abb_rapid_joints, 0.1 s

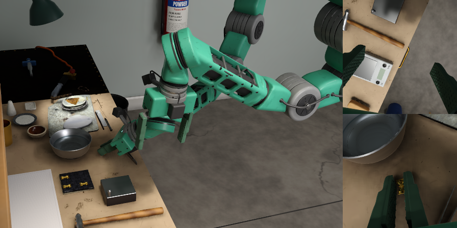R joints -36 8 22 61 104 92 49, 569 -38 6, 64 -45 -63, -57 -82 0, 13. L joints 4 -17 87 52 117 159 -153, 480 248 219, 10 -10 -99, -99 -13 -9, 104. Torso joints 242. Base. Camera 807 1116 839, -32 -80 -51, -94 34 6
T_ROB_R: MoveAbsJ [-36.3,8.4,22.2,61.2,103.7,91.7,49.4], vmax, fine, tool0;
T_ROB_R: g_MoveTo 12.6;
T_ROB_L: MoveAbsJ [4.5,-16.8,86.7,52.3,117.2,158.7,-153.4], vmax, fine, tool0;
T_ROB_L: g_MoveTo 104.0;
Set_torso [242.2];
Set_base [0.0,0.0,0.0];

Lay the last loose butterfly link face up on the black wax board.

T_ROB_R: MoveAbsJ [-36.4,7.8,23.0,62.0,103.5,92.7,48.2], vmax, fine, tool0;
T_ROB_R: g_MoveTo 0.5;
Set_base [-0.1,0.0,0.0];
